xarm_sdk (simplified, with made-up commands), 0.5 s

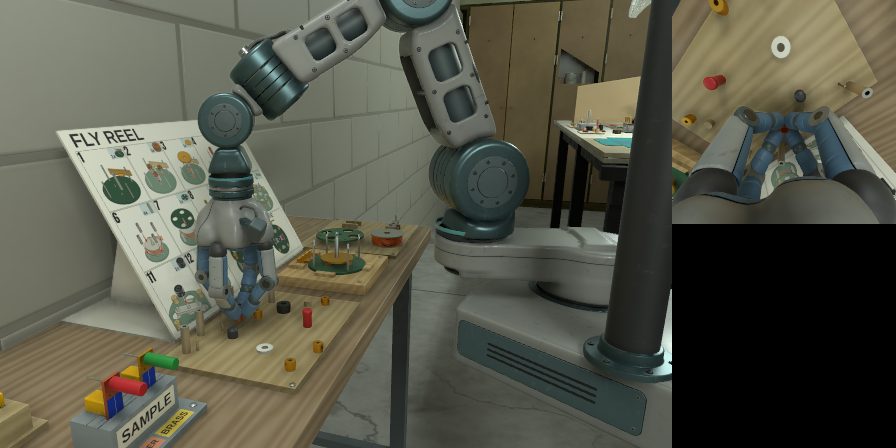R 370 400 27, 0 0 -100, 83 56 0, 7, tips 0 -12 156, 13 0 157, 0 14 156, -13 0 157. Base. Camera -233 713 317, 75 -62 -25, -64 -77 -1
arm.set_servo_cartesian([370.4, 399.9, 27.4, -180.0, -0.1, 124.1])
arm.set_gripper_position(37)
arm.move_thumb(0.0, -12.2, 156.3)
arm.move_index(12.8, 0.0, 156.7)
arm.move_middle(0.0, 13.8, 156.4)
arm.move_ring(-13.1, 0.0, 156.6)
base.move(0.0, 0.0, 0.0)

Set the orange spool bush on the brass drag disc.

arm.set_servo_cartesian([383.7, 359.6, 91.7, -180.0, -0.1, 124.1])
arm.set_gripper_position(0)
arm.move_thumb(0.0, 0.7, 149.4)
arm.move_index(-9.0, 0.0, 143.4)
arm.move_middle(0.0, -6.7, 144.1)
arm.move_ring(7.2, 0.0, 144.3)
